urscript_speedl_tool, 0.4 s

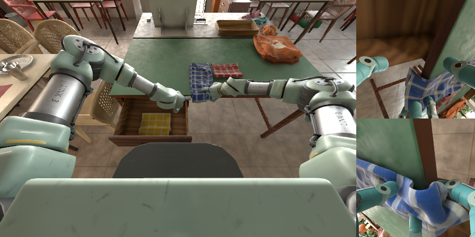R 199 578 560, -24 77 60, -66 32 -68, 49, tips 0 -33 146, 29 16 146, -28 16 146. L 15 554 466, 27 77 58, -66 -30 69, 79, tips 0 48 147, 41 -24 147, -41 -24 146. Base. Head 0 58. Camera 1389, 0 85 53, 100 0 0

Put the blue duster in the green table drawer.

speedl(in_tool([0.005, 0.004, -0.008, 0.00, 0.00, 0.00]), a=5) # right
rq_move(192) # right
set_thumb([0.000, 0.012, -0.001]) # right
set_index([-0.007, -0.002, -0.001]) # right
set_middle([0.009, -0.005, -0.001]) # right
speedl(in_tool([0.000, 0.000, 0.000, 0.00, 0.00, 0.00]), a=5) # left
rq_move(113) # left
set_thumb([0.000, 0.000, 0.000]) # left
set_index([0.000, 0.000, 0.000]) # left
set_middle([0.000, 0.000, 0.000]) # left
set_base([0.000, 0.000, 0.000])
set_head([0.00, 0.00])
